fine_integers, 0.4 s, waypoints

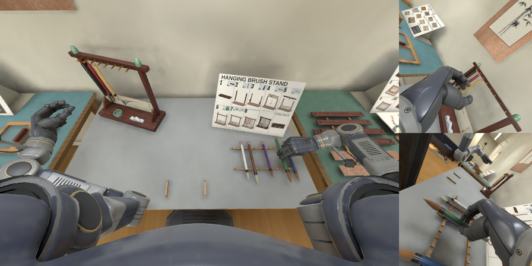R 349 -397 84, -1 29 -96, -1 96 29, 11, tips 15 35 124, 23 60 125, 6 60 126, -10 42 59, -22 41 53. L 439 481 320, 89 -46 -4, -46 -89 -1, 22, tips 15 -28 125, 24 -65 125, 6 -65 126, -10 -40 66, -22 -39 60. Base. Head 0 57. Camera 102 -1 675, 54 0 -84, 0 -100 0
34893,-39726,8447,101,-31010,-4644,1060,1505,3452,12425,2317,6025,12528,638,5999,12584,-1002,4191,5878,-2165,4107,5329,43931,48085,32006,19929,-4949,19280,2196,1499,-2822,12484,2388,-6489,12545,635,-6547,12559,-1004,-4001,6618,-2170,-3896,5967,0,0,0,10,10008

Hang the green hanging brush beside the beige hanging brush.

37188,-28085,14200,105,-31005,-4661,0,1514,4129,12231,2298,5791,12486,618,5602,12438,-1045,4137,5940,-2083,4020,5380,43928,48117,32004,19931,-4937,19267,2215,1493,-2832,12484,2385,-6463,12544,633,-6553,12556,-1006,-4000,6572,-2126,-3942,5940,3,-3,-2,16,10008
